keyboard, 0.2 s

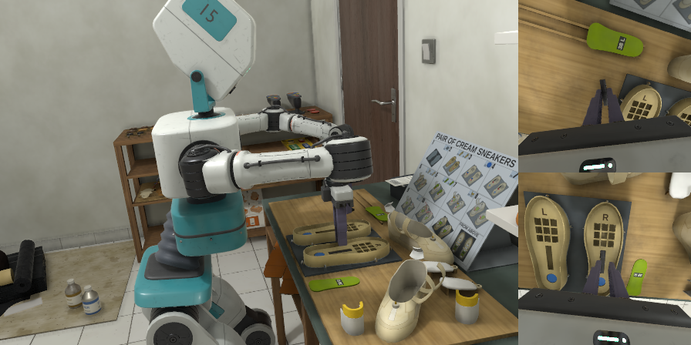R 173 554 1121, 0 100 0, 8 0 -100, 18. L 235 575 1386, 0 100 0, 53 0 -85, 13. Base. Camera 635, -3 29 96, 99 10 0

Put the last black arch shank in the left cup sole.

R> d12 r16 s21 e13 z40 L> a27 r22 s38 e7 x3
